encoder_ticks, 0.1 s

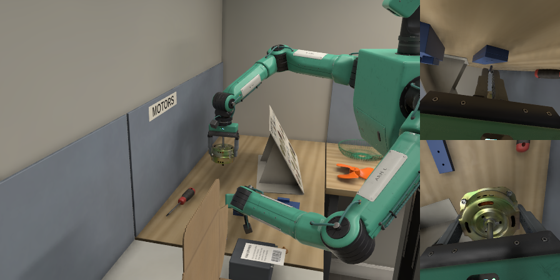R joints 96 51 -116 98 -89 68 -28, 593 -312 998, 0 0 -100, 96 -27 0, 94. L joints 42 23 -71 84 -81 39 -63, 540 -93 889, -1 -88 -48, 100 -2 0, 8. Torso joints 767. Base. Camera 660 1187 1563, -1 -95 -32, -100 1 0
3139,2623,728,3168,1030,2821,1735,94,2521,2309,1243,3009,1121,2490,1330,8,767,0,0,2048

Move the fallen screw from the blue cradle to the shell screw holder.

3143,2625,729,3171,1031,2824,1736,84,2521,2309,1242,3011,1120,2490,1332,7,768,0,0,2048
